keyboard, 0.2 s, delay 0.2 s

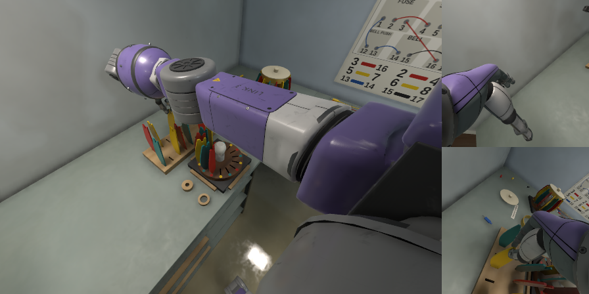R -203 405 540, -1 100 -3, 71 3 70, 0, tips 15 37 124, 16 58 126, 7 44 74, -10 40 66. L -462 146 44, 0 100 0, 65 0 -76, 96, tips 15 12 123, 21 -106 124, 4 -106 125, -13 -107 122. Base. Head -41 49. Camera 558, 0 76 65, 100 0 0

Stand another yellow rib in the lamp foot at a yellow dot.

R> thumb 0 4 -2 index 1 -4 -3
